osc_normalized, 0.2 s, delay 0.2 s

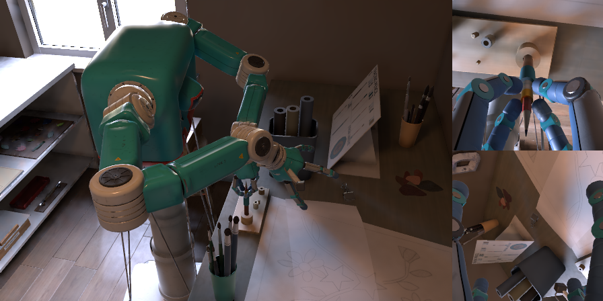R 458 -326 371, 61 36 -70, -78 43 -46, 126, tips 0 -73 123, 72 0 123, 0 73 123, -72 0 123. L 301 -122 144, 1 1 -100, 66 -75 0, 18, tips 0 15 123, 16 0 123, 0 -16 123, -15 0 123. Base. Camera 352 -1133 1031, -9 81 -59, 100 8 -4

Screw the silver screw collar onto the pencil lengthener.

[0.000, 0.000, 0.000, 0.000, 0.000, 0.000, -1.00, 0.000, 0.000, 0.000, 0.000, 0.000, 0.000, 0.000, 0.000, 0.000, 0.000, 0.000, 0.000, -0.004, 0.002, 0.143, -0.001, 0.001, -0.008, 0.59, 0.000, 0.000, 0.000, 0.000, 0.000, 0.000, 0.000, 0.000, 0.000, 0.000, 0.000, 0.000, 0.000, 0.000, 0.000]
